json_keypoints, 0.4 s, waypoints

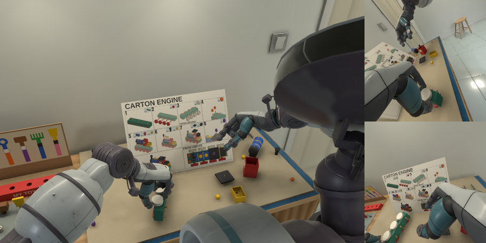R 627 -83 207, -4 75 -66, 97 -14 -22, 34, tips 22 20 154, 21 95 155, 9 55 92. L 549 182 95, 2 -2 -100, -35 94 -2, 25, tips 21 -27 153, 23 -89 155, 9 -55 80. Base. Camera -66 326 822, 78 -28 -56, -33 -94 2
{"right": {"points": [631.1, -173.1, 286.6, 600.8, -79.1, 213.3, 652.9, -86.9, 201.7], "thumb": [21.8, 20.4, 153.6], "index": [21.4, 94.9, 155.1], "middle": [8.9, 54.5, 92.2]}, "left": {"points": [547.2, 184.8, 214.6, 541.2, 203.4, 94.1, 556.8, 161.3, 95.2], "thumb": [21.0, -26.7, 153.1], "index": [22.6, -88.9, 155.1], "middle": [8.7, -55.2, 80.1]}, "base": [0.0, 0.0, 0.000]}

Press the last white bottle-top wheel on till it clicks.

{"right": {"points": [631.7, -172.7, 285.6, 601.1, -78.5, 212.8, 653.1, -86.2, 200.9], "thumb": [22.0, 21.1, 153.7], "index": [21.4, 94.7, 155.1], "middle": [8.9, 54.5, 92.3]}, "left": {"points": [547.3, 186.3, 224.6, 541.1, 203.7, 103.8, 556.9, 161.1, 105.4], "thumb": [21.2, -26.3, 153.1], "index": [22.6, -89.1, 155.1], "middle": [8.7, -54.5, 91.9]}, "base": [-0.1, -0.1, 0.000]}
